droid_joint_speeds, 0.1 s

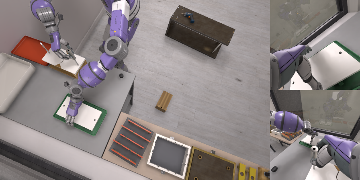R joints 81 19 -64 109 53 -65 59, 441 141 996, -26 46 -85, 87 49 0, 17, tips 15 31 124, 22 63 126, 4 62 125, -12 58 122. L joints 96 44 -99 60 55 -39 59, 651 361 820, 0 0 -100, -94 -34 0, 96, tips 15 34 108, 21 -128 109, 4 -129 110, -12 -129 106. Torso joints 450. Base. Camera 557 739 1721, -28 -22 -94, -68 73 3

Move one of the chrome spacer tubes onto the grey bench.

[0.01, 0.01, 0.01, 0.00, 0.02, -0.01, -0.01, 0.98, 0.000, 0.000, 0.000, 0.000, 0.000, 0.000, 0.000, 0.000, 0.000, 0.000, 0.000, 0.000, 0.00, 0.00, 0.00, 0.00, 0.00, 0.00, 0.00, 0.00, 0.000, 0.000, 0.000, 0.000, 0.000, 0.000, 0.000, 0.000, 0.000, 0.000, 0.000, 0.000, 0.000, 0.000, 0.000, 0.00]
